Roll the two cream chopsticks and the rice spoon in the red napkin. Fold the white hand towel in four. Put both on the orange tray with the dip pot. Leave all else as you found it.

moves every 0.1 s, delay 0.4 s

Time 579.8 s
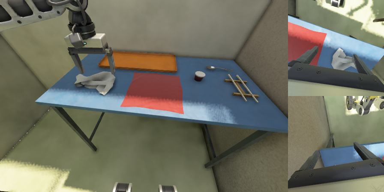C545 R621566283500600500400500505110e625518211 L454560339500600500400500505110e400516292

hold
B504500499
B514500497
B527500495
B540500493
B550500491
B557499489
B560499489
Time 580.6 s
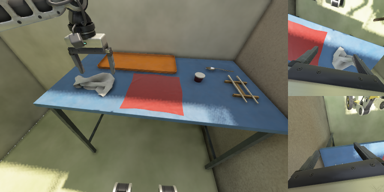C545 R621566283500600500400500505110e625518211 L454560339500600500400500505110e400516291

B560499489
B557500489
B551500490
B543500492
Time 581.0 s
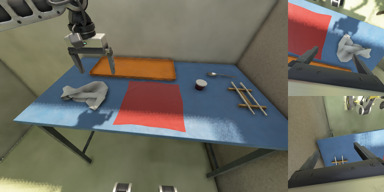C545 R621566283500600500400500505110e625518209 L454560339500600500400500505110e400516288

B531499494
B518499496
hold
hold
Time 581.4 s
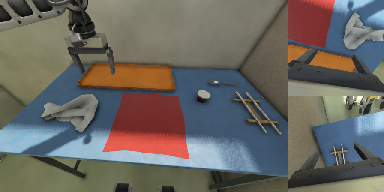C545 R621566283500600500400500505110e625518211 L454560339500600500400500505110e400516292

hold
hold
hold
hold
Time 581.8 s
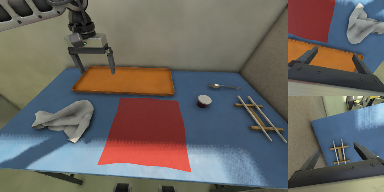C545 R621566283500600500400500505110e625518212 L454560339500600500400500505110e400516292

hold
R500497500e500497500 L500497500e500497500
R500489500e500489500 L500489500e500489500
R500481500e500482500 L500481500e500482500
R500477500e500480500 L500477500e500479500
R500477500e500480501 L500477500e501479500
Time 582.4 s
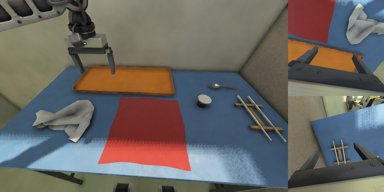C545 R621566283500600500400500505110e625518211 L454560339500600500400500505110e400515292

R500480500e500482501 L501480500e500480500
R500486500e500481499 L500486500e499483500
Re500488499 Le499491500
hold
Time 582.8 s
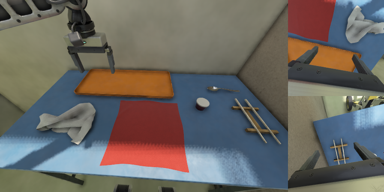C545 R621565283500600500400500505110e625518212 L454559339500600500400500505110e400515292

hold
hold
hold
R501508509500500500470
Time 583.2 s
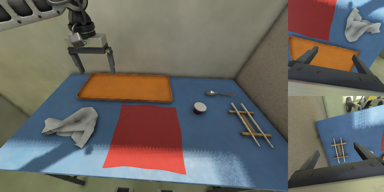C545 R621566283500600500400500505110e625519212 L454561339500600500400500505110e400516292

R501517518
R501526526500501500500
R502530532
R502532534500501500500
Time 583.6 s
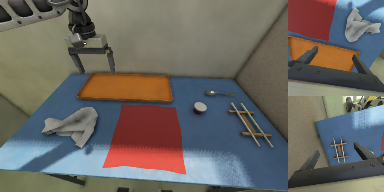C545 R621566284500600500400500505109e626519213 L454560339500600500400500505110e400516292

R502533534
R502533534500501500500
R502532533500502500500
R501533532
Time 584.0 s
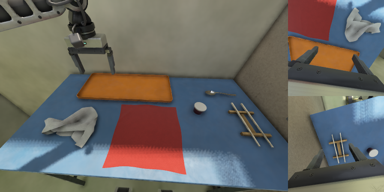C545 R622576294500600500400500506080e628526222 L454560339500600500400500505110e400516292

R501534529501501499500
R501532520
R501526509
R501514503
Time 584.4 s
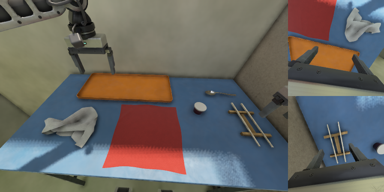C545 R623591309499600499400499508080e627539237 L454560339500600500400500505110e400516292

hold
R500500500
R500500500
R500501500
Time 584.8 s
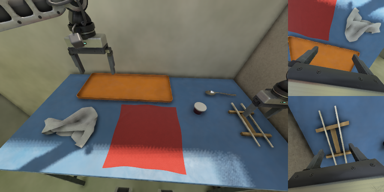C545 R623605318500600500400500509080e624548246 L454560339500600500400500505110e400516292

R500506500
R499511500
R499515500
R499516500
R500513500
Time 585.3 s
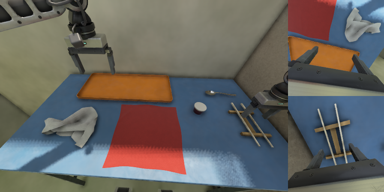C545 R623606318500600500400500509080e624548246 L454560339500600500400500505110e400516292

R500509500
R500505500
hold
hold
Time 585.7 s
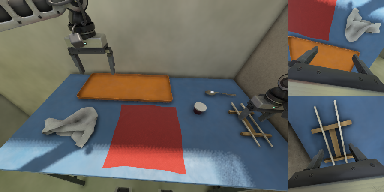C545 R623613318500600500400500509080e624550246 L454560339500600500400500505110e400516292

R500500500500501500460
R500500500500503500460
R500500500500504500460
R500500500500503500460
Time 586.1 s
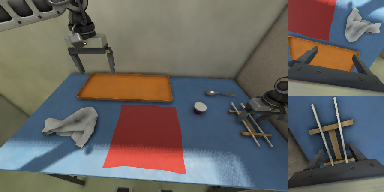C545 R623615318500600500400500509080e623550246 L454560339500600500400500505110e400516292

R500500500500499500500
R500500500500495500500
hold
hold
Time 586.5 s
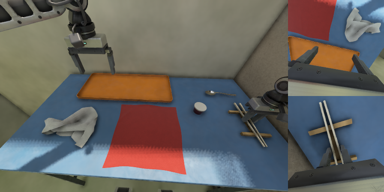C545 R623615318500600500401500513011e623551246 L454560339500600500400500505110e400516292

hold
hold
R500493500
R500483500500499500500
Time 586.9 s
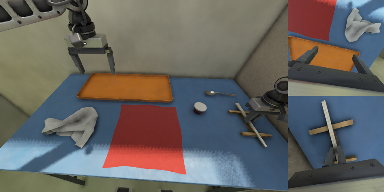C545 R623615318500600500400500509011e623551246 L454560339500600500400500505110e400516292

R497470500500494500500
R492463500500488500500
R479470501500485500500
R466483502500483500500
R455493502500482500500
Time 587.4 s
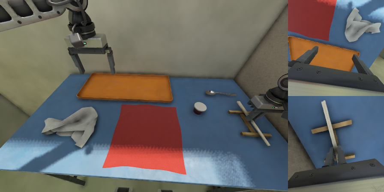C545 R623610318500600500400500507011e624549246 L454560339500600500400500505110e400516292

R449498502500483501500e495505513
R448500502500483501500
R448500503499483500500
R447500503499483500500
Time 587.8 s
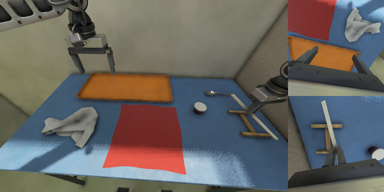C545 R612598319501600501401501483011e624547247 L454560339500600500400500505110e400516292

R447500502500483500500
R448500502500483500500
R448500503500483501500
R447500503500483501500
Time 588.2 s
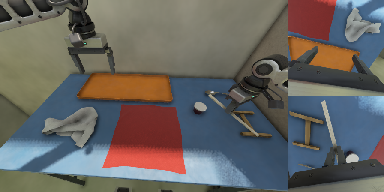C545 R588598320500600500409500458011e621551254 L454560339500600500400500505110e400516292

R448500502500483500500
R448500502500483500500e474500530
R448500503500483500500e473495530
R448500503500483501500e468498529
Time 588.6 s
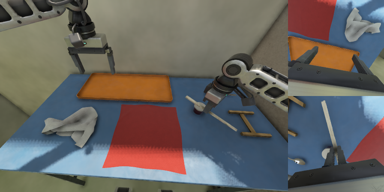C545 R562598321500600500426500433011e610558269 L454560339500600500400500505110e400516292

R447500502500483501500e467496527
R447500502501483500500e465491527
R448500502501483500500e462493524
R450501502500483501500
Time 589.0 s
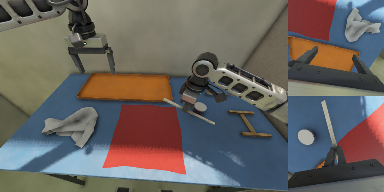C545 R542598322500600500443500418011e601558280 L454560339500600500400500505110e400516292

R453505503500483501500
R463517502500484500500
R474529501500486500500
R487535501500490501500
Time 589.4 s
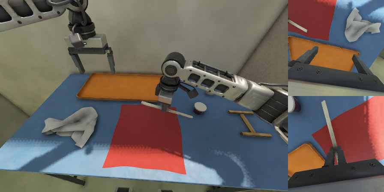C545 R516599323500600500470500405011e580556293 L454560339500600500400500505110e400516292

R497533500501493501500
R500524500
R500514500
R500507500
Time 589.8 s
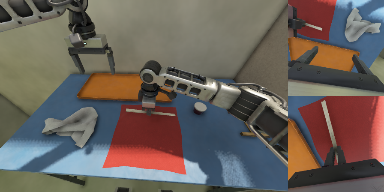C545 R504608324500600500489500401011e570558296 L454561339500600500400500505110e400516292

hold
hold
hold
hold
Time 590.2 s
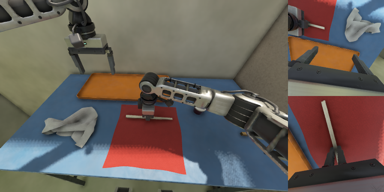C545 R503617324500600501494501400011e569563294 L454561339500600500400500505110e400516292

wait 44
R500500500500500500517 L500500500500500500460
R500499500 L500499500500500500460
R500497500 L500499500500499500460
R500492500 L500502500500496500460
R501486500 L499507501500492500472
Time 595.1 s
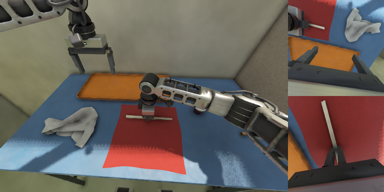C545 R503617324500600501493501400011e569563294 L454561339500600500400500505108e400516292

R502474501 L497511502500487500500
R506463502 L496512502500484500500
R521467508500500499500 L497511502500484500500
R536479514501500497500 L497511502500484500500
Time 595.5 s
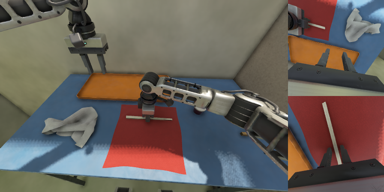C545 R503615324500600501494501400028e569562294 L454561339500600500400500502029e400516292

R545490518501500497500e529487495 L497512502500484500500
R547497519501500497500 L497512502500483500500
R548500519501501497500 L497511502500483500500
R548501519501501497500 L496511502500484500500
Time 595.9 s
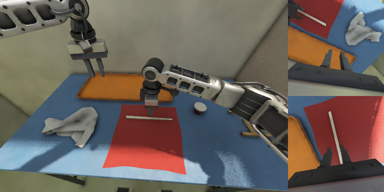C545 R510601327501600501493501400028e576555295 L452566340500600500403500477026e399518292

R548501519502500497500 L496512502500484500500
R548500519502500497500 L497512503500484500500
R548500519501501497500 L497511503500484500500
R548500519501501497500 L497511502500484500500
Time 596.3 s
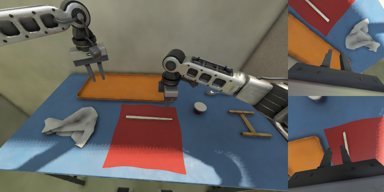C545 R531599335505600503493503400028e588551291 L451571341500600500412500453026e398520292

R548500519502500497500 L497512502500483500500e499500499
R548500519502500497500 L497512502500483500500e499500499
R548500519502501497500 L497510502500484500500
R548501519501501497500 L497511502500484500500
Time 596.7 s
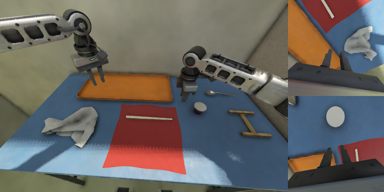C545 R550600342509600504492505400028e594550288 L450576342500600500424500435026e398522292

R548501519501500497500e505492497 L497512502500484500500
R548500519502500497500 L497512502500484500500
R548499519502500497500 L496511502500484500500
R547501519502500497500 L496511502500483500500
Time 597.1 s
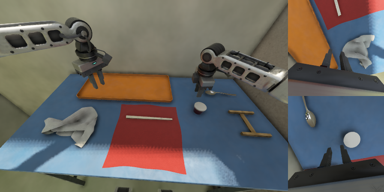C545 R571599351513599507492508401028e600547284 L448581343500600500443499418026e398523292

R547502519502501497500 L497512502500483500500
R545504518502501497500 L497512502500484500500
R532512513 L497509502501487500500
R516519507501500498500 L498506502501490500500
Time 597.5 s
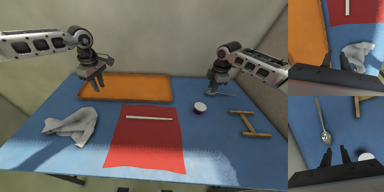C545 R593600359517598508492510401028e601545284 L447586344500600500465500406026e397525292

R505514503 L499504501500495500500
R501505501
L500500499500500500500
hold
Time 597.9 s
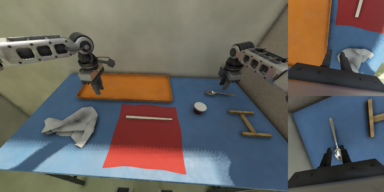C545 R612604366521597510492512401028e594545289 L445591345500600500490500400026e397527292

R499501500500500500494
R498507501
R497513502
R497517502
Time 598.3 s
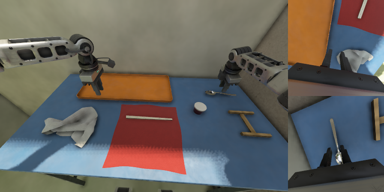C545 R613606366522597511492513401028e594546289 L445592345500600500493500400026e397527292

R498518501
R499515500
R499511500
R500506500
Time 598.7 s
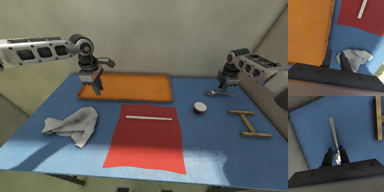C545 R612610367522597511492513401022e591548290 L445592345500600500493500400026e397527292

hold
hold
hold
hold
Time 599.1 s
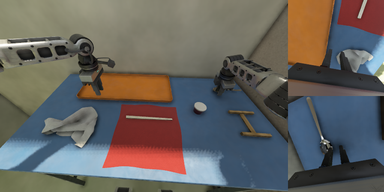C545 R612616367522597510492512401022e589550291 L445592345500600500493500400026e397527292

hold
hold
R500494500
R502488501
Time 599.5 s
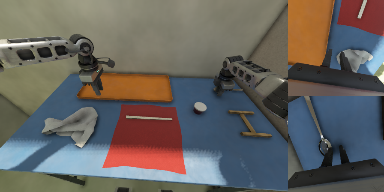C545 R612616367522597511492513401022e589550291 L445592345500600500493500400026e397527292

R509485505503499498500
R516486508507498496500
R521490511510498494500
R523496512512497493500
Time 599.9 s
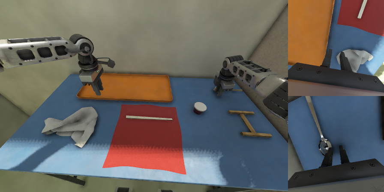C545 R612614367522597511492513401022e590549291 L445592345500600500493500400026e397527292

R520499511511497493500
R515499508508498494500
R508499505504499497500
hold
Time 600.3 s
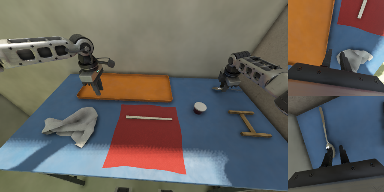C545 R619609371528593522496524403022e596548287 L445592345500600500493500400026e397527292

hold
hold
R501501501501501499504
R502502503501502499500
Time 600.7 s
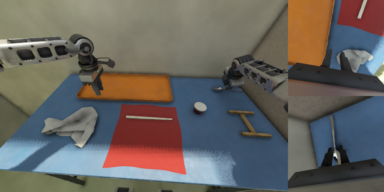C545 R625609374534589532501534406022e597549286 L445592345500600500493500400026e397527292

R502505505501503499500
R502506506501503499500
R501508504501502499500
R501509503
R501509502
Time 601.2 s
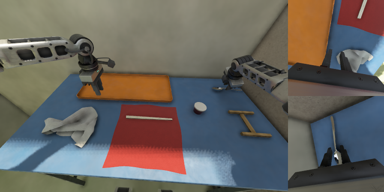C545 R625610375535588532499535406026e595550287 L445592345500600500493500400026e397527292

R500507501
R500504500
hold
hold
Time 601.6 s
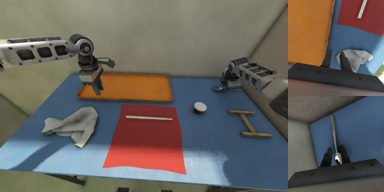C545 R626613377537587532497536407026e590551290 L445592345500600500493500400026e397527292

hold
R501502501500500500489
R501503501
hold
hold
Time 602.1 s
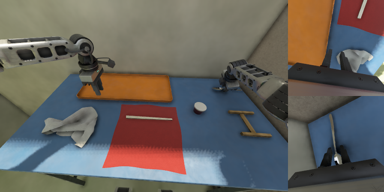C545 R626615377537587532497536407026e589551290 L445592345500600500493500400026e397527292

hold
hold
R500500500501501500485
R500500500501502501500
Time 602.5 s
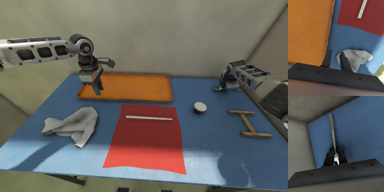C545 R626615377537587532497536407015e588551291 L445592345500600500493500400026e397527292

R500501500500500500500
R500501500499498499500
hold
hold
R499495498499500500500
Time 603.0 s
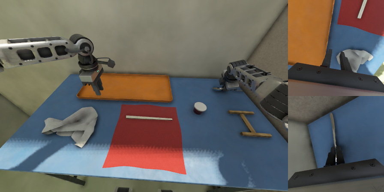C545 R626615377537587533496537407005e588551291 L445592345500600500493500400026e397527292

R497488496
R492484493e525491487
R489484491
R492490494
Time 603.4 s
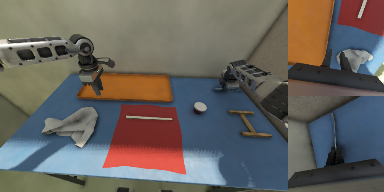C545 R626614377537587533497536407003e589551290 L445592345500600500493500400026e397527292

hold
hold
R500500500
hold
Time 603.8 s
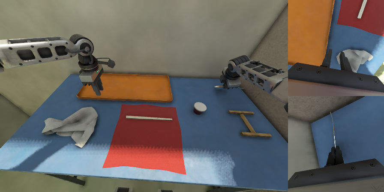C545 R623609374537587533497536407003e598549286 L445592345500600500493500400026e397527292

R498499499
R489493495
R479487491
R468481486
R460478483
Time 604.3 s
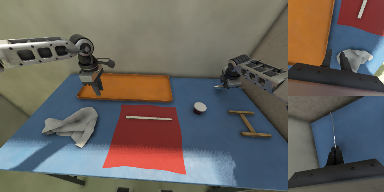C545 R622608374537587532497536407003e598548285 L445592345500600500493500400026e397527292

R456481482501500500500
R454486481502500500500
R452492481503501500500
R452497482504501500500e499500501
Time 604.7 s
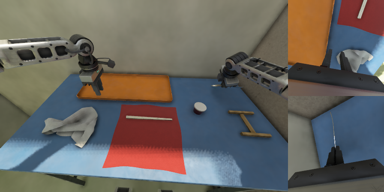C545 R613603370537587533497536407003e603547281 L445592345500600500493500400026e397527292

R451501482505500500500
R451501482506501500500
R451502482505501500500
R451502482505500500500
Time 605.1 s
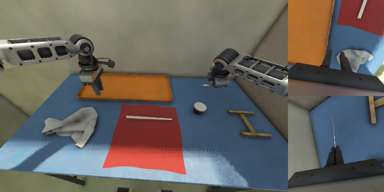C545 R593597362537586536497540408003e606546279 L445592345500600500493500400026e397527292

R451502482505500500500
R452501482505501500500
R452501481505501500500
R452501481506500500500e471508516
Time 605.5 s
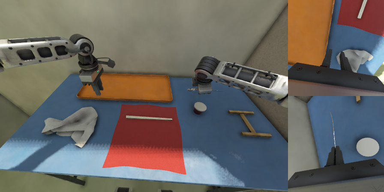C545 R571597354538582543496547412003e603548281 L445592345500600500493500400026e397527292

R451501482506500500500
R451501482505501500500
R452502482505501500500
R452503482506500500500
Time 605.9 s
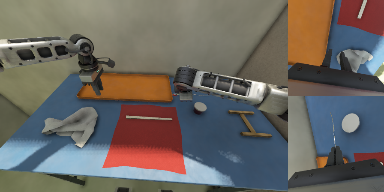C545 R547597345539578550496555417003e590553289 L445592345500600500493500400026e397527292

R453507483505500500500
R454513484505500499500
R456519485505500499500
R461523487504500500500
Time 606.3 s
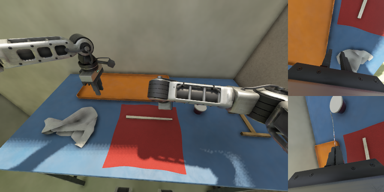C545 R526598337539573556495563422003e573558295 L445591345500600500493500400026e397527292

R474521492
R487516496e487504497
R496513498
R499510499
